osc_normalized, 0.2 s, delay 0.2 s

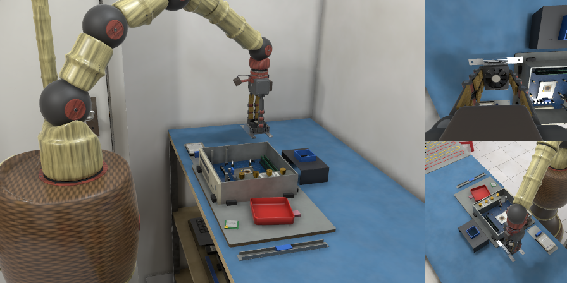R 658 326 114, 0 -1 -100, 4 -100 1, 55. Camera 184 -1145 686, 19 90 -39, 98 -20 1

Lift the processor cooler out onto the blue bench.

[-0.001, 0.001, -0.083, 0.000, 0.000, 0.000, 0.25]
